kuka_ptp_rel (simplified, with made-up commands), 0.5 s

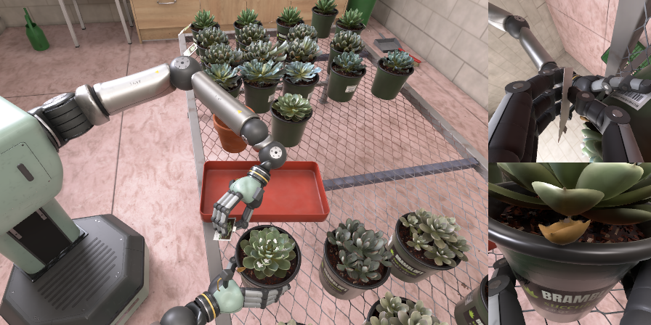R joints 59 -1 -48 56 -37 4 118, 715 242 78, 33 93 -18, 94 -30 18, 126, tips 0 -74 145, 23 80 143, 0 71 145, -23 65 147. L joints 114 59 -129 80 -14 72 25, 593 254 143, -3 -92 -39, 66 27 -70, 0, tips 0 4 142, 23 -8 145, 0 -7 146, -23 -6 146. Torso joints 376. Camera 816 -37 801, -35 57 -74, 84 55 3

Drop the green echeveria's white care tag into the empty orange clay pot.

R: PTP_REL {A1 0.51, A2 0.47, A3 -0.50, A4 1.00, A5 0.14, A6 -0.26, A7 1.25}
R: GRIP(112.9)
R: SET_index({index_x 0.0, index_y 0.7, index_z -1.0})
R: SET_middle({middle_x 0.0, middle_y -0.9, middle_z 0.1})
L: PTP_REL {A1 -2.30, A2 3.97, A3 8.48, A4 -3.47, A5 -1.39, A6 5.22, A7 7.46}
L: SET_thumb({thumb_x 0.0, thumb_y 0.1, thumb_z 1.5})
L: SET_index({index_x 0.0, index_y 1.1, index_z -0.5})
